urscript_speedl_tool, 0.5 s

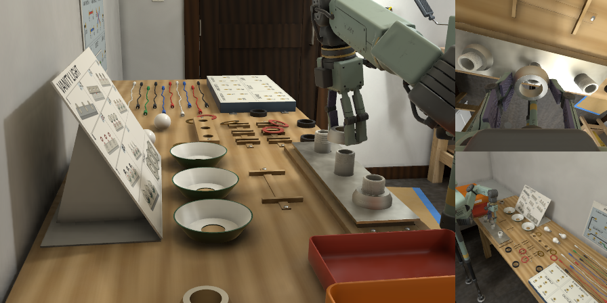R 237 280 1000, 16 99 5, -34 1 94, 68. Base. Camera 1253, 0 31 95, 100 -1 0

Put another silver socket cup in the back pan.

speedl(in_tool([-0.015, 0.015, 0.033, 0.02, 0.00, 0.14]), a=5)
rq_move(131)
set_base([0.000, 0.000, 0.000])
